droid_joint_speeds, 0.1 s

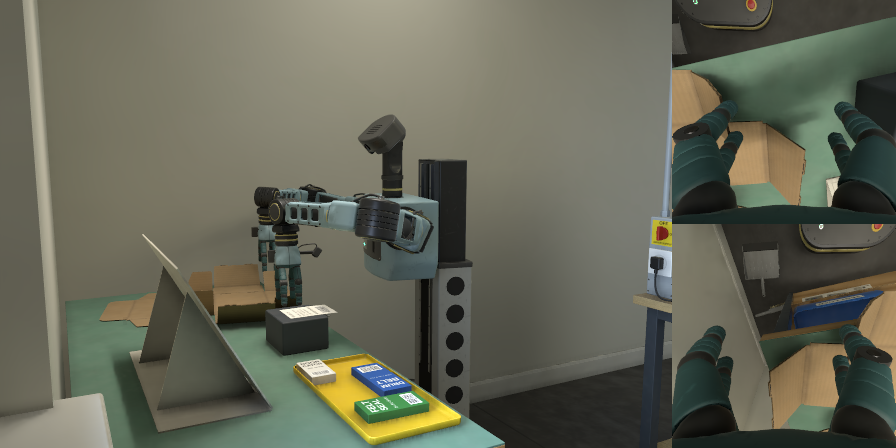R joints 101 61 -90 120 -83 100 148, 406 -238 68, 0 -9 -100, -1 100 -9, 112, tips 19 -66 131, 19 63 132, -19 63 132, -19 -66 131. L joints 115 58 -106 121 -78 93 151, 399 223 67, 0 9 -100, -1 100 9, 96, tips 19 58 131, 19 -54 132, -19 -54 132, -19 58 131. Torso joints 536. Base. Camera 590 1737 456, -20 -97 -13, -98 21 -1

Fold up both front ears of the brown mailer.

[0.03, -0.53, 0.10, -0.11, 0.15, 0.04, 0.44, 0.00, 0.000, 0.000, 0.000, 0.000, 0.014, -0.006, 0.000, 0.000, 0.000, 0.000, 0.000, 0.000, -0.03, -0.56, 0.16, -0.19, 0.19, -0.03, 0.36, 0.07, 0.000, 0.000, 0.000, 0.000, -0.011, -0.008, 0.000, 0.000, 0.000, 0.000, 0.000, 0.000, -0.001, 0.000, 0.000, 0.00]
